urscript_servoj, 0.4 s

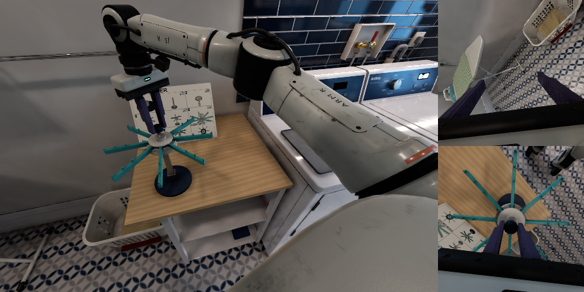R joints 103 6 -91 44 -82 99 -165, 599 -91 194, 0 0 -100, -39 92 0, 32. L joints -17 54 60 129 -118 97 -50, 382 538 209, 68 20 -71, -51 -56 -65, 128. Torso joints 403. Base. Camera 141 -44 483, 64 -39 -67, -52 -85 0
servoj([1.7950, 0.1113, -1.5891, 0.7593, -1.4231, 1.7359, -2.8872]) # right
rq_move(192) # right
servoj([-0.2995, 0.9379, 1.0474, 2.2564, -2.0634, 1.6993, -0.8671]) # left
rq_move(0) # left
set_torso([0.403])
set_base([0.000, 0.000, 0.0000])

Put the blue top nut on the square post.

servoj([1.7900, 0.1130, -1.5904, 0.7630, -1.4245, 1.7315, -2.8849]) # right
rq_move(211) # right
set_base([0.000, 0.000, 0.0002])
